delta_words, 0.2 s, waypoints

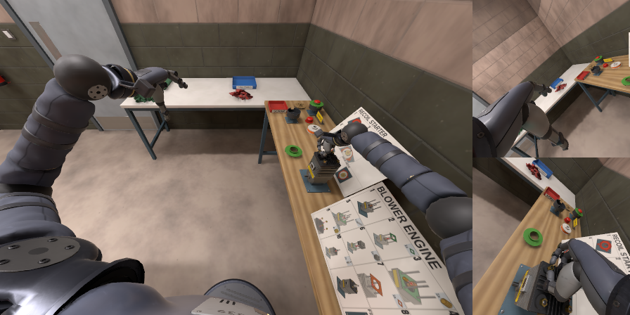R 396 522 528, 0 100 0, 14 0 99, 5, tips 17 32 106, 20 60 108, 6 45 69, -10 42 62, -21 41 56. L -189 230 460, 17 88 44, -32 47 -83, 96, tips 15 13 123, 24 -106 124, 6 -106 126, -10 -40 66, -22 -39 60. Base. Camera 1555, 0 72 69, 100 0 0

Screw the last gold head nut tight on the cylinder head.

R right 1 close 3t491502500i508496500m500500500r500500499l500500500 L right 0t500500500i500500500m500500500r500500499l501500500 B500500500
